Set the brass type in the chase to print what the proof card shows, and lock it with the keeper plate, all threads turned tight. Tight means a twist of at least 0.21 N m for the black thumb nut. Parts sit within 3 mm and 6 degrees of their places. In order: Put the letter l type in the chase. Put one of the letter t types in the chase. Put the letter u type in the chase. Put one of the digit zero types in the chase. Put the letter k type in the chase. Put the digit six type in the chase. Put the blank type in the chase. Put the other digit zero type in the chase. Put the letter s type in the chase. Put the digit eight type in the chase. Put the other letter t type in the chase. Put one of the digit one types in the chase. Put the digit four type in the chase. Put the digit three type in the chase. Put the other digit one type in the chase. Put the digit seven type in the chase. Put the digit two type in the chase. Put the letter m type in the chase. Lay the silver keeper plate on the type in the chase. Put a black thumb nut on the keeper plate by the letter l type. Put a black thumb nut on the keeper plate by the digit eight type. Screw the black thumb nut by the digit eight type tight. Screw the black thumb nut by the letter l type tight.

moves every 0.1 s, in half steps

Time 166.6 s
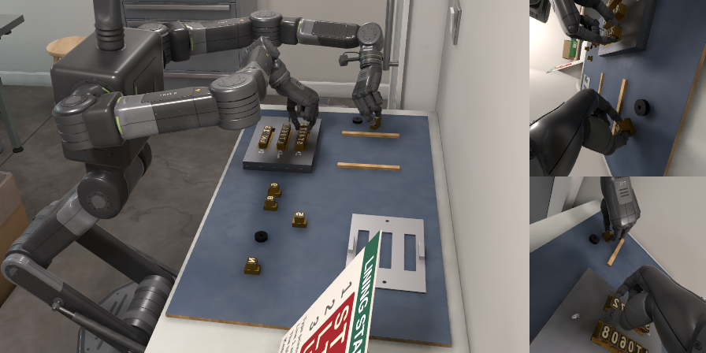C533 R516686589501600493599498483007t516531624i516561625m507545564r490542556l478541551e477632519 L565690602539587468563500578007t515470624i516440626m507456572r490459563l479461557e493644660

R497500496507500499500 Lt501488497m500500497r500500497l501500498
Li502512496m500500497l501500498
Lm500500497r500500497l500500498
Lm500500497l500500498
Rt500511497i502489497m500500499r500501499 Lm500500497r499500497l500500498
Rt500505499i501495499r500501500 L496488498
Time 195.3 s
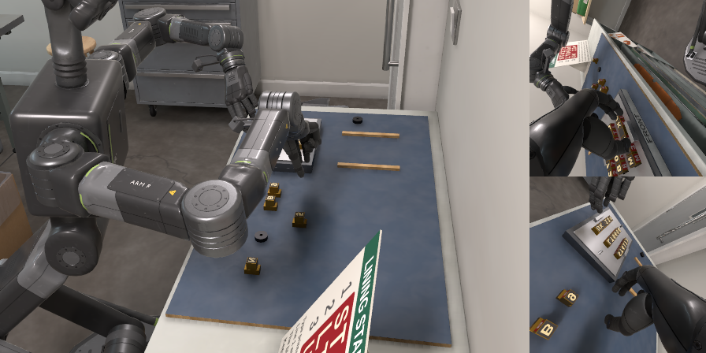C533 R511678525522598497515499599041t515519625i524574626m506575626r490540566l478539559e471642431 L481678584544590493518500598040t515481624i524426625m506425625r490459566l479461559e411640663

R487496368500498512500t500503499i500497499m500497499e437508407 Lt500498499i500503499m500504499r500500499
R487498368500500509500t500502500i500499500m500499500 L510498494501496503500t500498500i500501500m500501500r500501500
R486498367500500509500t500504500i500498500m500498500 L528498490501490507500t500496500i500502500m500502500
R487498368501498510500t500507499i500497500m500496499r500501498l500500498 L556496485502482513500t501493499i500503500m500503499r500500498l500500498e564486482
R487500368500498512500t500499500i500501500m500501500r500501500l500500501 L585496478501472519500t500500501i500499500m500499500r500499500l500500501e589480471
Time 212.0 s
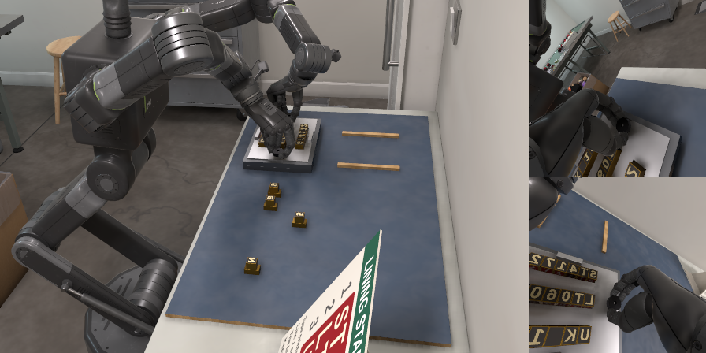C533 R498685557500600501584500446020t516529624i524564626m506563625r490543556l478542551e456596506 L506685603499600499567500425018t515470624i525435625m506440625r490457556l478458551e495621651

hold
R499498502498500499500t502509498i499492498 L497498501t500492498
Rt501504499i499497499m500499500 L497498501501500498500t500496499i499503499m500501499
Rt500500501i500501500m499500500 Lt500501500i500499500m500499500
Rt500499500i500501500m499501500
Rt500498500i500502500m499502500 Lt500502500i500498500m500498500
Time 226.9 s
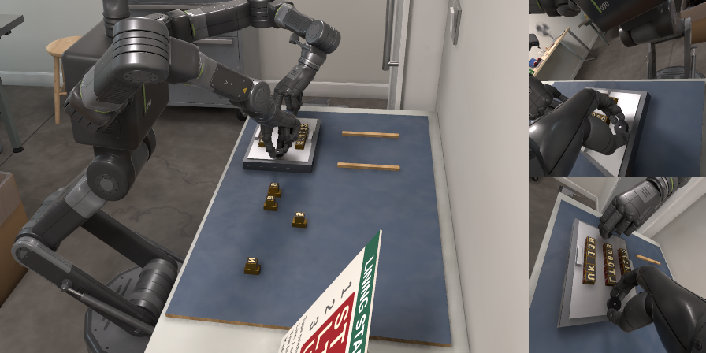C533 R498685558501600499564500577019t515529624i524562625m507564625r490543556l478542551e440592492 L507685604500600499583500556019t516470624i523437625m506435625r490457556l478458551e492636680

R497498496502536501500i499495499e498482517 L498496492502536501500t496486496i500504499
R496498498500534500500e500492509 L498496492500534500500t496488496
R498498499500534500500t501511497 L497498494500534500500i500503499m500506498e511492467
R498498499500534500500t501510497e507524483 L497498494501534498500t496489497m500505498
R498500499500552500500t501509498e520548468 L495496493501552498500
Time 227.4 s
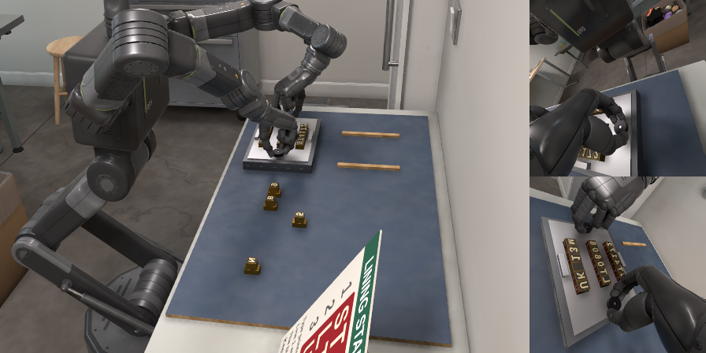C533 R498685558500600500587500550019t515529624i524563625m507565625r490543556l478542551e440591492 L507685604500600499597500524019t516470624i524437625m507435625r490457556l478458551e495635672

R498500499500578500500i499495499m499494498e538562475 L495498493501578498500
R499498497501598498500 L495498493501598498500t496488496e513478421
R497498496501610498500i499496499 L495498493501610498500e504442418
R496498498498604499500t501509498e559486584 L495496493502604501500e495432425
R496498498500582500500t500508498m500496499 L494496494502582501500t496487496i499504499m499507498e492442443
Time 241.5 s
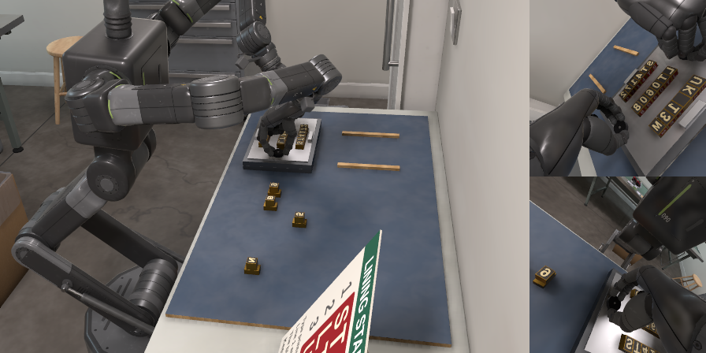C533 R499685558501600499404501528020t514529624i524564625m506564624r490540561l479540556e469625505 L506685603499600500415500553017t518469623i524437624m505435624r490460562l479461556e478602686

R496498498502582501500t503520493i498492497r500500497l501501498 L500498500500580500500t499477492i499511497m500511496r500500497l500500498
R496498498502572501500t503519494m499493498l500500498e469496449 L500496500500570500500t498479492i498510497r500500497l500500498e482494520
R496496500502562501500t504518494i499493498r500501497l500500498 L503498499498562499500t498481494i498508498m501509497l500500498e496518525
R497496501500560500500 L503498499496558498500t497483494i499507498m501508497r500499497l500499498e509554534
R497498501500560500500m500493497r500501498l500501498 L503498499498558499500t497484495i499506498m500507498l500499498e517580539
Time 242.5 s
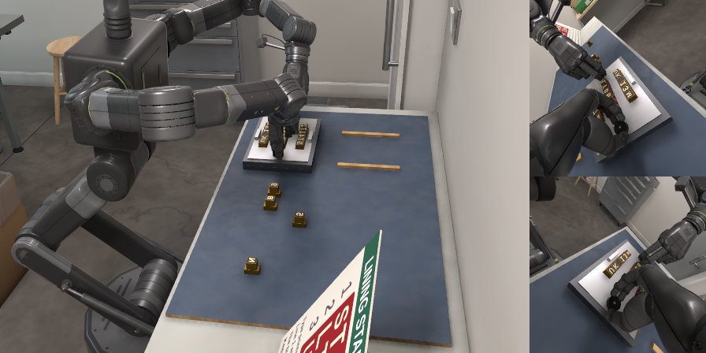C533 R499685557500600499504501600020t515529624i524564625m506564624r490542556l478542551e449618482 L507685604500600501531499595018t516470624i523438625m506435624r490458556l478459551e483630697

R496496500503600499500r499501499 L502498496498600499500t497484495i499506498m500506498
R497496501503588499500e463402523 L501496494497588501500
R499498502501578498500t503519494i498490497m500491497 L500498496499580502500
R497496501501562498500e483388577 L498496495500562500500t496484495
R497496501501546498500e490432556 L498496495500544500500
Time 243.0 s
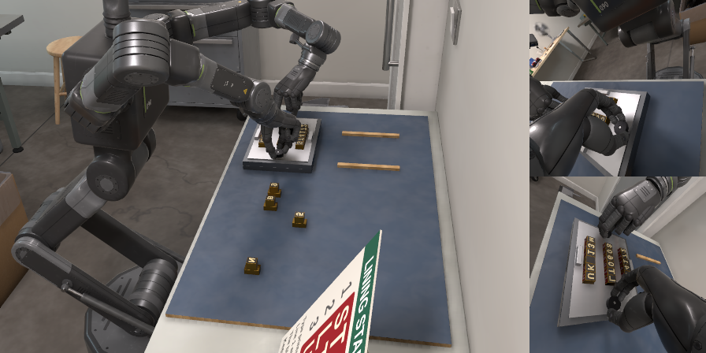C533 R499685557500600500567500574019t515529624i523564625m506563624r489543556l478542551e440593490 L507685604500600500585500553018t516470624i524438625m506435625r490457556l478459551e492636681

R497498501500536500500e496470528 L499496493500536500500
R496498500500534500500m500493498e499484515 L498496492500534500500
R496498500500534500500t503518495i499491498 L498496492500534500500e510492465
R497498501500534500500e506514489 L498496492500534500500
R497498501500542500500t503517495e511536472 L498496492500542500500e511490458
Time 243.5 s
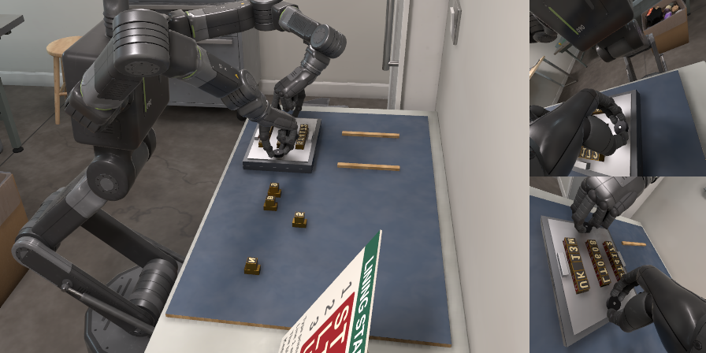C533 R498685557500600499585501552020t515529624i524564625m506564625r489543556l478542551e440590493 L507685604500600500596500528018t516470624i524438625m507435625r490457556l478459551e495635673

R497498501502566501500t503515496i499493498m499494498e528558470 L498498492500566500500
R498498499501588498500t503514496i499494498m499495498e544552494 L496496491498590499500e512482427
R498498499501604498500t503512497 L496498491498606499500e507454420
R497498501501610498500t503511497i499495498m500496499 L495496493500610500500e499432418
R497496501498594499500 L495496493500594500500e493436433
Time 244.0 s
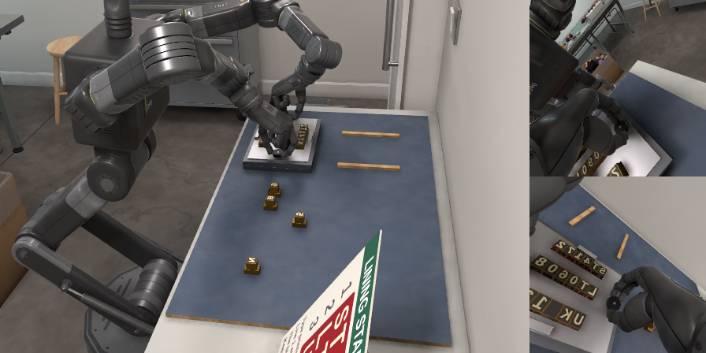C533 R498685558500600501595500468020t516529624i524564625m506563625r489543556l478542551e451597498 L508685604500600499583499444018t516469624i524437625m507435625r490457556l478459551e496626657

R497496501498570499500t502512497 L492496493502570501500e493458455
R498498499500540500500t502514496i499493498 L492496493502540501500t496486495m500508497e495480475
R498498499500516500500m500495498 L492496493500516500500
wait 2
Rt501508498i499496499m500497499 Lt497492498i499504499m499504499
R498496499t500501500i500499500m500499500 Lt500499500i500501500m500501500
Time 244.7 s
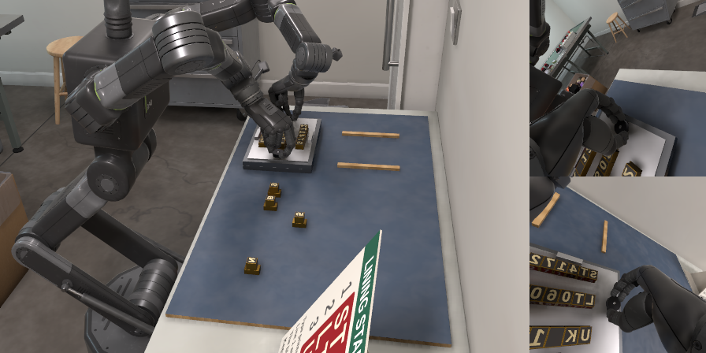C533 R498685558500600500584500446020t516528624i524564625m506563625r489543556l478542551e456595507 L508685604500600500566499425019t516470624i524437625m507434625r490457556l478459551e495620651

Rt500499500i500501500m500501500 Lt500501500i500499500m500499500
Rt500499500i500502500m500502500 Lt500501500i500498500m500498500
Rt500498500i500503500m500503500 L495498497t499502500i500498500m500498500
Rt500498500i500503500m500503500 Lt499502500i500498500m500497500
Rt500496500i500504500m500505500r500498502l500499501 Lt499504500i499497500
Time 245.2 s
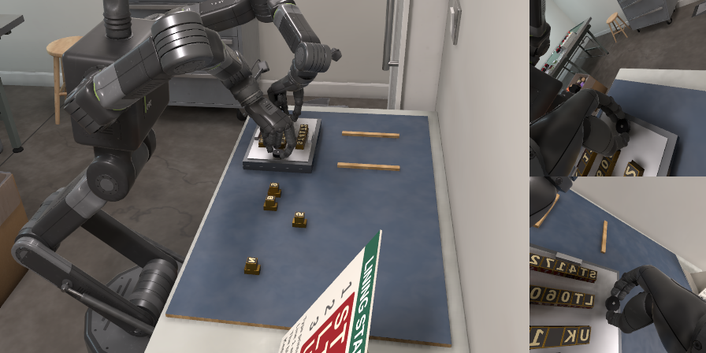C533 R498684557500600500584500446027t515525624i524568625m506567625r489543556l478542551e456595507 L507684603500600499566500425026t516473624i524433625m507431625r490457556l478459551e495620651

Rt500497500r500498506l501498505
Rr500500505l500499504 Lt500502500
Rr500500504l501498506 Lt500501500m500499500r500501502l500501502
R497498501500490500500 L497498501500490500500t500501500i500499500r500504503l501503503
R497498501500468500500r500500502 L497498501500468500500r500501505l501502505
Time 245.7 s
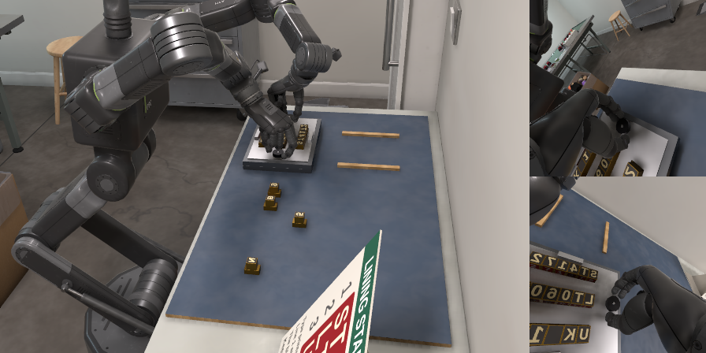C533 R498685557500600500587500451032t515523624i524570625m506570625r490541562l479539558e456596506 L507684603500600500570500429030t516476624i523430625m507429625r490459558l478461553e495620651

R497498501500440500500r500500502l500500502 L499498502500440500500t499502500r500501503e501504519
R498498499500410500500 L500498500500410500500i500499500m499500500r500499505
R498498499500398500500r500500502e446528411 L500496500500398500500l500500502e495506554
R498498499501404498500 L497498501499404502500
R497498501500410500500r500500502e456504456 L498496504500412500500r500500502l500500502e488498564
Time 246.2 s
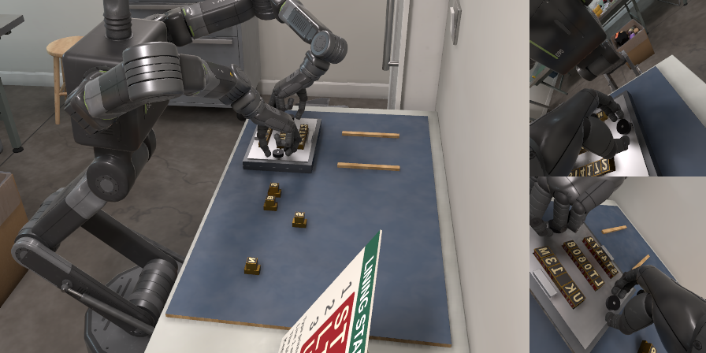C533 R498685557500600500598500520032t515523624i524570625m506570625r490541565l478539559e445601488 L507684603500600500600500493033t515477624i523429625m506429625r490459564l479461557e495622662

R497498501500424500500r500499501l501500500e469490481 L498498504500424500500
R499494502501436498500 L498496504498436499500l500500502
R500496500503444499500e491518479 L499498502497444501500r500501501
R502498501503446499500e500552466 L500498500497446501500e488514551
R500500500500444500500e507586454 L498498499500444500500r500501501
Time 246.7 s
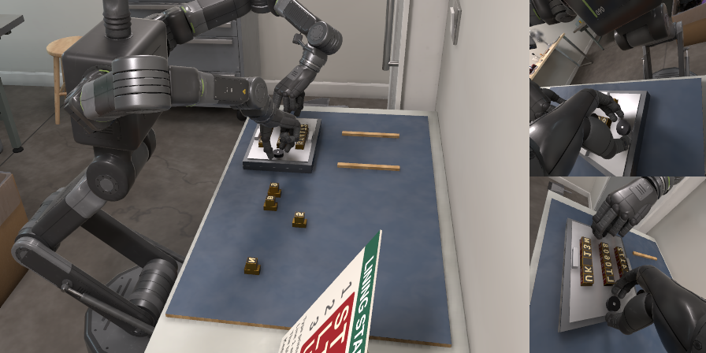C533 R498684558500600500570500572032t515523624i524570625m506570625r490540566l479539559e440604482 L507684603500600500586500551033t515477624i523429625m506429625r490460566l478461559e491622676

R498500499498436499500e514606458 L497498501500438500500
R498496499500430500500e519606469 L497496501500434500500
R497498501500424500500e529604488 L496498503500426500500
R497498501500408500500 L498498504500410500500
R497500501500396500500 L498498504498398499500
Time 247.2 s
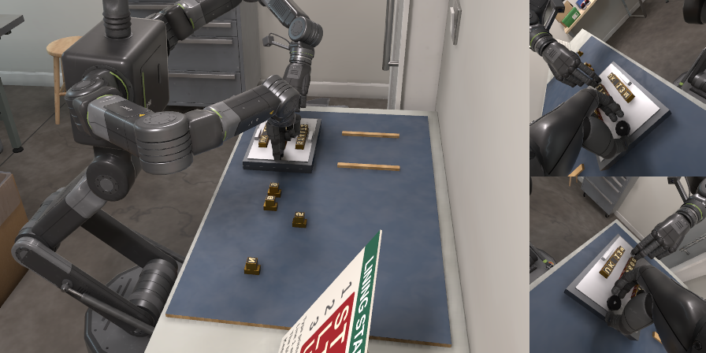C533 R498685557500600500500500600033t515523624i524570625m506570625r490540566l479539559e447630477 L507685603500600501527500596033t515477624i523429625m506429625r490460566l478461560e484617690

R499498502501402498500 L499498502498402499500e454428523
R499498502501410498500 L498496499500410500500
R499498502500424500500 L496496498500426500500
R500498500500444500500 L496496498500446500500e469408444
R500498500498458499500 L497498501500458500500e479444459
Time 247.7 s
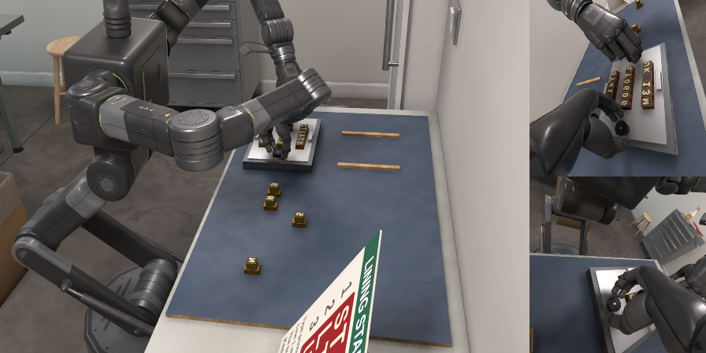C533 R499685557500600501437499577032t515523624i524570625m506570625r490540566l479539559e460636488 L507684603499600500460500592033t515477624i523429625m506429625r490460566l478461560e473594686

R500498500498464499500 L497498501500462500500e489472478
R499498502498466499500 L497498501500464500500e495488488
R497498501498464499500e519492528 L498498499500464500500e502500496
R497498501498458499500e522486535 L498498499500458500500e512522511
R499496502500440500500 L498498499500438500500e528546520
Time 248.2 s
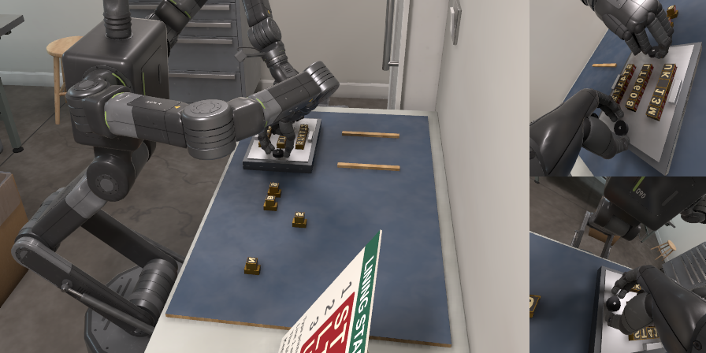C533 R499684557501600500413500549032t515523624i524570625m506570625r490540566l479539559e465634496 L507685603499600500430499572033t515477624i523429625m506429625r490460566l478461560e472592684

R497498501499422502500 L500498500501420498500e537546499
R499500502498406499500e532474567 L502498501501406498500e543534467
R497500501498396499500t500501500e524438572 L498498499500394500500m500501500
R498496499498404499500t500505500i500496500m500495500e515432565 L495496497500402500500t500496501i500505500m500505500
R496496498500424500500 L495496497501422498500
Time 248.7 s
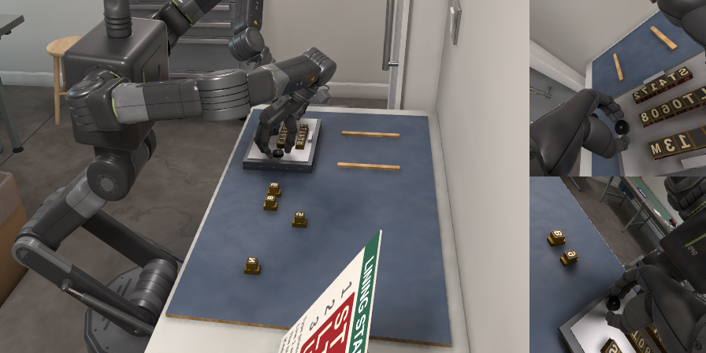C533 R499684558500600500405500468028t515525624i524568625m506568625r490540566l479539559e472625512 L507684604500600499400500495029t515476624i523431625m506432626r490460566l478461560e481597674

R496498498500452500500t500505500i500496500 L496498498502452501500t500496500i500505500m500505500
R498500499t500504500i500496500m500497500 L498502499502480501500t500497500i500502500m500501500
R500498500500510500500t500509498m500497499r500500499l500500499 L498500499502510501500t501491498i500504499m500505498r500500499l501500499
R497498501500536500500t501519494i499492498m500492497r500500497l500500498e497502489 L497500501500536500500t502481494i499508497m500509496r500500497l501500497
R497498501500566500500t502523492i498491497m500490496l501500497 L497498501500566500500
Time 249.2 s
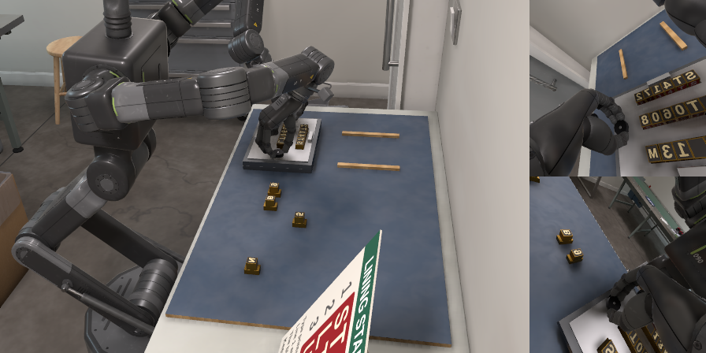C533 R499685558500600500404500470020t515530624i524565625m506564625r490540564l479539558e473624513 L507685603500600500400500498019t516470624i523436625m506435625r490460564l479461558e482597670

R496498498500594500500t503520493r500500497e482504454 L497498501500594500500t500487496i499505498m500507497r500500497
R496498498500602500500t503522493i498489497m500489496r500500497l501501497 L498498499500600500500t499485495i499506498m500508497r500500497l501499497
R496498500500594500500t503520494i499490497m500490497e471500444 L498496499498592499500t499481493i499508498m500510496e471518571
R496498498502584501500t503518494i499491497m500491497r500500497l500500498 L498496499498582499500t500477491i499510497m500512495r500500497e473498542
R496498498502572501500t502514496i499494498m500494498r500501497l500500498 L498496499498572499500t500475491i499511497m500513495r500500497l500500498
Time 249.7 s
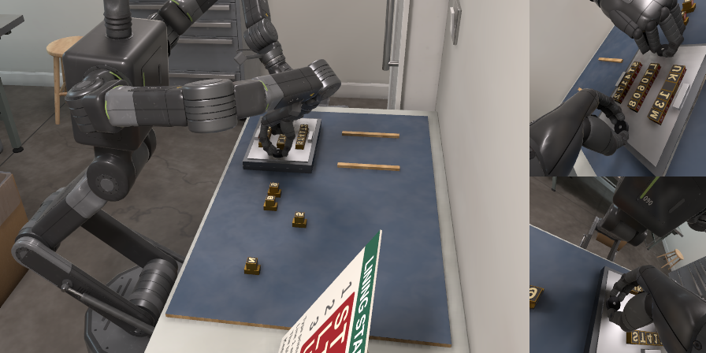C533 R499685557500600500414500551019t515530624i524564625m506563625r490540560l479540554e466624500 L507685604500600500431499572018t517469623i524437624m506435625r490460560l479460554e476601690

R496498498500564500500t502511497i499496499m500496498l500500498 L501496498498564499500t500476491l500500498
R498498499501560498500r500501497l500501498e469494456 L501496498498560499500t500478491i498509497m500512495r500499497l500500498e505540528
R498498499501558498500t503512497i499495499m500495498r500501498l500501498 L499498497498558499500t499480493i498506498m499510496l500499498e517578541
R498498499500562500500t503511497 L499498497500562500500t499481493m499509496e525598534
R498498499502568501500t503508498i499496499m500496499r500501499l500501499 L501498498500568500500t498483494i499504498m500507497r499499499e528602520
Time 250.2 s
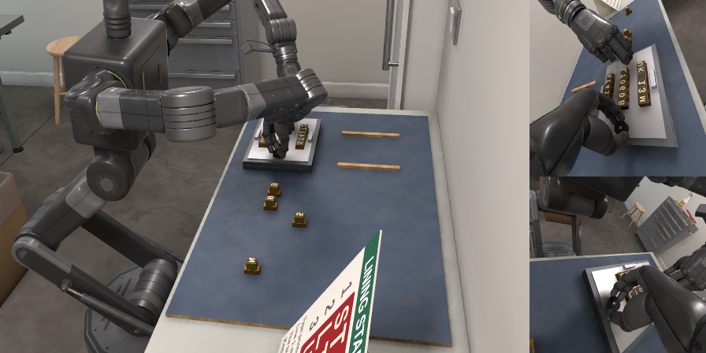C533 R499685558500600499455501589020t515529624i524564625m507564625r490541557l478541551e458623489 L507685604500600500479499598018t517470624i523438624m505436624r491459557l479459551e478614697

R496498498503572499500r500501499 L499496497498574499500t498483495i500504499l500499499e528602506
R496498498501582498500r500502499 L499496497498586499500t497484495m500506498r499498499e535590482
R496498498500598500500t502509498 L499498497500600500500t497482494i500505499m500507498
R496498498501600498500t502511498e446430487 L499498497500602500500
R496498498501590498500t502512497i499495498m499495498 L497498496500592500500t497481494i499507498m500510497
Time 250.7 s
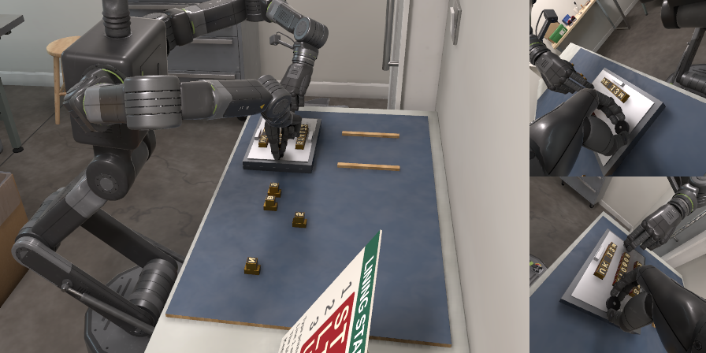C533 R499685557500600500534500594020t515529624i524565625m506564625r490543556l478541551e444612480 L507685604500600500557500582018t517470624i524437625m507436625r490457556l478458551e487634691

R497498501500582500500 L497498496500584500500e537514431
R497498501500566500500t503511497 L497496496500568500500t496482495m499509497
R498498499500548500500t503513497i499495499e491416566 L497498496500550500500t496483495i499506499
R498498499498536499500t503515496i499494499m500494498e496458537 L497498496500538500500t495484495i499505499m500508497
R496498498498532499500e499480518 L498498495502534501500t495486496i499504499m500507497
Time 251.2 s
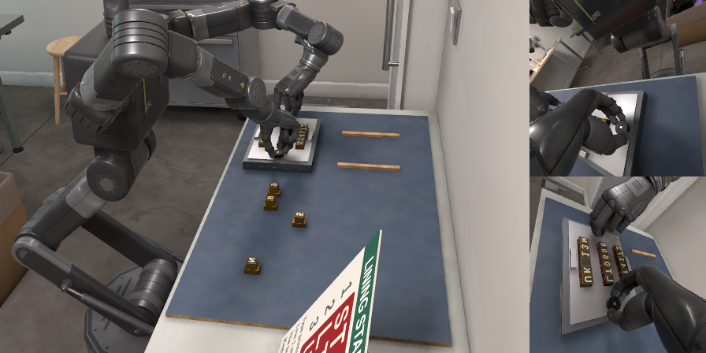C533 R498685557500600500575500566019t515530624i524565625m506564625r490543556l478541551e440590493 L507684604500600499590501544018t517470624i524437625m506436625r490457556l478458551e493636678

R496498498498534499500t503514496e501492507 L497498494503534499500t495488497m500506498
R498498499498534499500t503511497m500494498 L496498495501536498500t494490497i499503499m500505498e510490465
R498500499498536499500t503509497m500495498e511528481 L496498495501538498500t494490497
R497500501498558499500t503508498i498494498e523552469 L497498496501558498500t494491497i499502499
R498498499500582500500i499495498e541560483 L497498494501584498500e516492429
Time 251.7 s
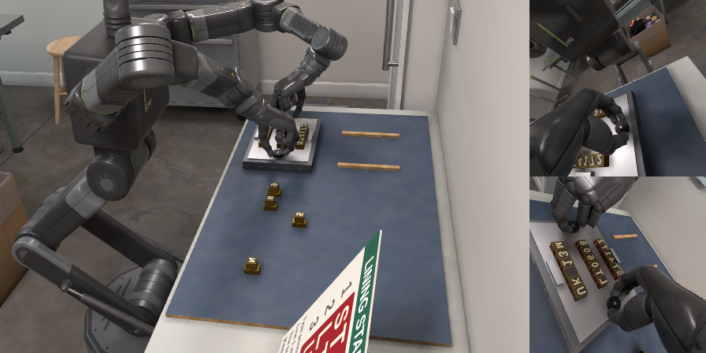C533 R498685558499600500596500529020t515530624i524565625m505564625r490543556l478541551e442595490 L507684604500600499600500503020t516471624i524436625m507435625r490457556l478458551e496634669

R501498498500600500500 L497498494503602499500e509464421
R500498500498610499500t503511497i499493498m501494498 L496498495503610499500t496489497i500504499m499506498e500430416
R497496501496600498500t502514496i498492498m500494498 L495498497503600499500t496487496i499507498m499508497e494434431
R497496501496578498500t502515496 L495498497503580499500t497485495i499508498m499509497e492450448
R498496499498548499500m500493497e528502545 L495498497502550501500
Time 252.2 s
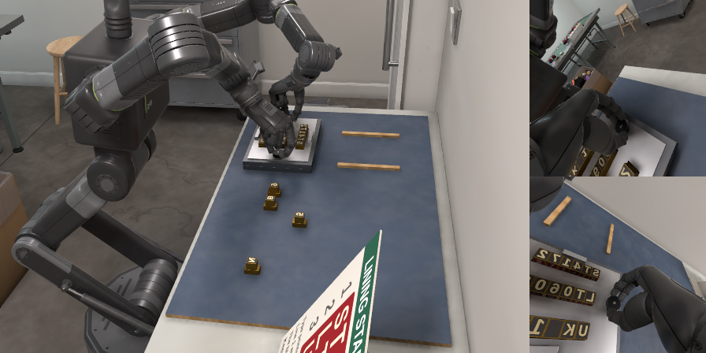C533 R498685558500600501587500450019t516530624i523565625m506564625r490543556l478541551e454595504 L507684604500600499570500429019t515469624i524436625m506435625r490457556l478458551e496621652

R498496499498520499500t502514496
L495498497503506499500
Rt502513497m500494498 Lt497487496
hold
Rt501508498i499494499m500496499
Lt497489497i499506499
R500496500t501507498i499495499 Lm500508497
Rt500506499i500496499m500497499
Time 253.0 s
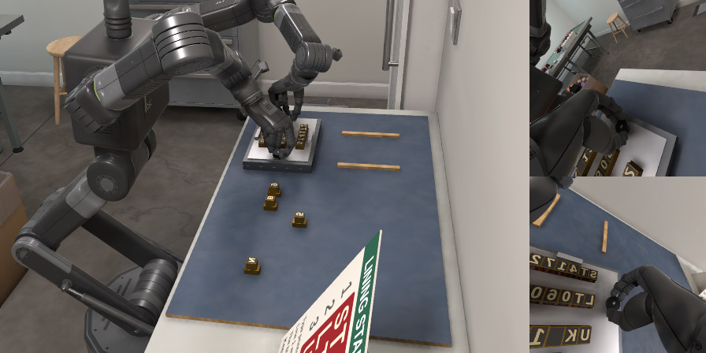C533 R498685558500600500584500446020t516529625i523565626m506564625r490543556l478541551e456596506 L507684604500600500567500425019t515470624i525436625m506435626r490457556l478458551e495620651

Rt500506499r500499501l501500501 Lt497490497
Rt500505499m500498499r500499502 Lt497491497i498505498m500507497
Ri499497499l501499502 Lt497492498m500506498
Rt500503499i499498499m500499499 Lt498495498i499503499m500504498
Rt500501500i500499500m500499500r500500499l500500499 Lt499498500i500501500m500501500
R498496499t500499500i500501500m500501500 Lt500501500i501500500m500499500
Rt500499500i500501500m500501500 Lt500501500i500499500m500499500
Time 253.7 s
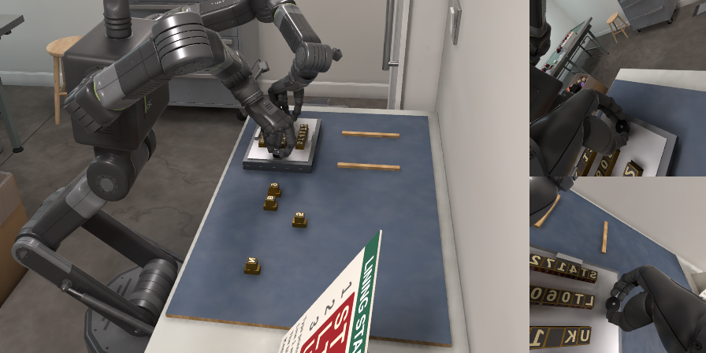C533 R499684557500600500584500446023t515527625i524566626m506565626r490542557l478541551e456596506 L507684603500600500566500425022t515471624i525435625m506433626r490457556l478458551e495620651

Rt500498500i500502500m500502500 Lt500502500i500498500m500498500
Rt500498500i500503500m500503500 Lt500502500i500498500m500498500
Rt500495500i500505500m500506500r500500502l500500501 Lt500505500i500495500m500496500r500501502l500501501
Rt500496500l500499503 Li499495500r500501504l500501503
Rt500498500r500498506 Ll501502506
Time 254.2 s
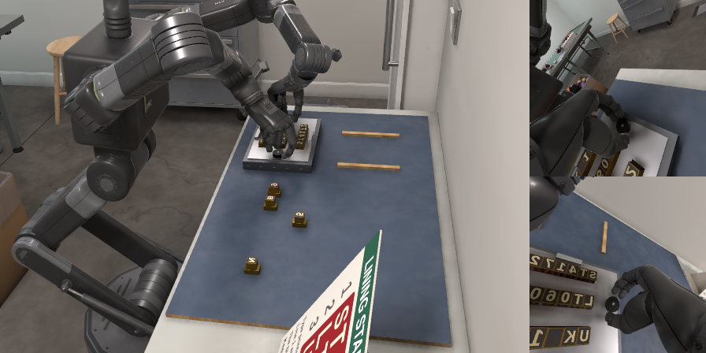C533 R499684557501600500584500446033t515522625i524571625m506571625r490542558l478541553e456596506 L507684603500600500566500425032t515476624i524429626m506429626r490459559l478459553e495620651

Rr500499504l501498506 Li499499500r500501506
R497498501500496500500 L499498502500496500500i500501500l500501502
R497498501500476500500r499500502l500500503 L499498502500476500500r500501505l500500502
R497498501500450500500l500500502 L497498501498450499500r500500502l500500502e500504521
R498498499500422500500r500500502 L497498501498420499500r500500502
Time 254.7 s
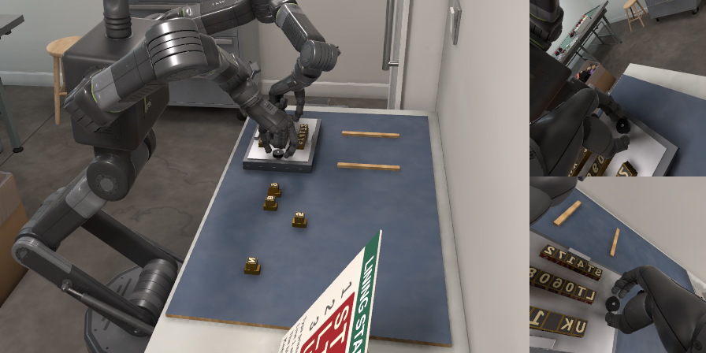C533 R499684558500600500595500470034t515523625i524571625m506571625r490541563l478539558e454597501 L507684603500600499583499444032t515477624i524429626m506429626r490460565l478461558e495621653

R498498499500402500500r500500502e448524415 L499498502500402500500l501500502e498506549
R498500499500398500500r500500502 L499498502502398501500r500500501
R497498501500402500500e451512444 L499496502500402500500e489498567
R497498501500418500500e463496471 L499496502497418501500
R499496502501432498500 L500496504497432501500
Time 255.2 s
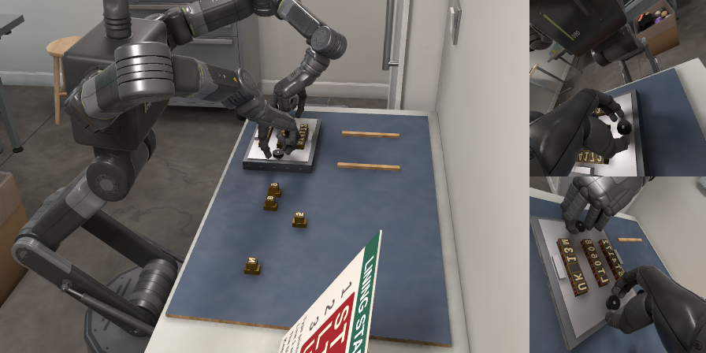C533 R498685557500600499586501550034t515523625i524571625m506571625r490541565l479539559e442600486 L507684603500600500597500525032t515477624i524429626m506429626r490460566l479461559e494621668

R499496502503442499500e489520478 L498498504500442500500
R500496500502444501500e499554463 L499498502500444500500e487512552
R500498500500442500500e507586454 L498498499498442499500
R500500500501436498500e513602459 L499500502498438499500
R498500499501434498500e519602474 L497498501500436500500
